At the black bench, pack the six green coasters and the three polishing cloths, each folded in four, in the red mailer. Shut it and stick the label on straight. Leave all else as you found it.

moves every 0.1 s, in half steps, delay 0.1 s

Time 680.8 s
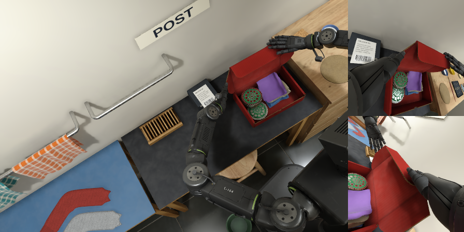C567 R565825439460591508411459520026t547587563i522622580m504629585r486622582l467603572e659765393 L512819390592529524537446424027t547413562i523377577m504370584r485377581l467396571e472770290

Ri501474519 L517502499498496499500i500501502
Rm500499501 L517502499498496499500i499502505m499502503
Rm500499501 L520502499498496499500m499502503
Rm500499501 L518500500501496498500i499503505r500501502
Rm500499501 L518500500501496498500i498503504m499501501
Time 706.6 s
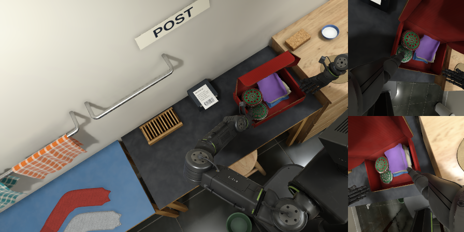C567 R584834392435531431489587549025t547587563i522620582m504628586r486622582l467603572e669752387 L538834367594530514533413463025t546413563i522379581m504372587r485378582l467396571e473757299

L501502496m500498497
Lm500499499
Lm500501501
hold
Lm500501501
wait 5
L501498496
hold
hold
hold
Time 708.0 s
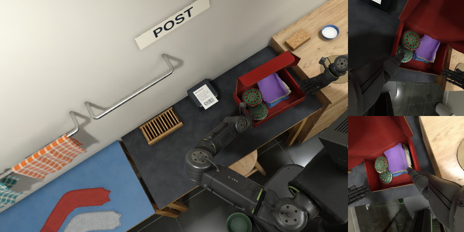C567 R584834391435531431489586549025t547587563i522620582m504628586r486622582l467603572e669752387 L538834367594531514534414462025t546413563i522379581m504371585r485378582l467396571e473757299

Lt503501501i500501502
Lt516516509i498508508m500506505r500502502l500501501
Lt518540525i497519517m500518514r502509508l501503504
Lt499563536i496526518m500530517r503515513l504505506
Lt463575533i497518511m500529513r503522515l507509510
Lt451559517i498512505r502516509l507510509
